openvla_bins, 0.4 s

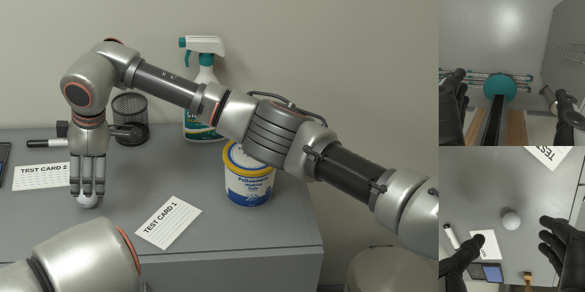R -254 49 1237, -14 67 73, 8 74 -67, 80, tips 0 -50 145, 23 48 146, 0 48 146, -23 48 146. L -117 281 694, -2 75 66, -9 -66 75, 126, tips 0 76 145, 23 -74 147, 0 -74 147, -23 -74 147. Camera 966, 2 -75 -66

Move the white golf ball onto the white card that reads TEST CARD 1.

122 134 134 128 128 128 163 128 128 128 128 128 128 128 128 128 128 128 128 128 128 128 128 128 128 255 128 128 128 128 128 128 128 128 128 128 128 128
